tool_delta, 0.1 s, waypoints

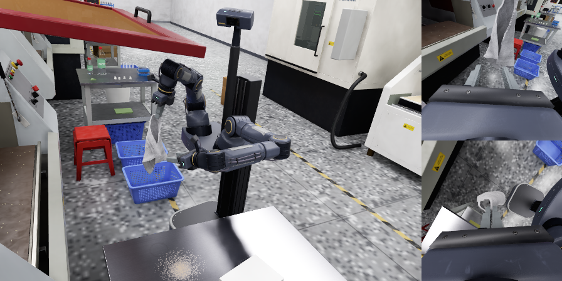R -185 512 1291, -24 97 11, 41 0 91, 2. L -95 644 1166, -75 32 58, 62 0 79, 48. Camera 1686, 4 43 90, 100 -9 0

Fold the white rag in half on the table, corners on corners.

R500501500500500500498 L500500499500501500500
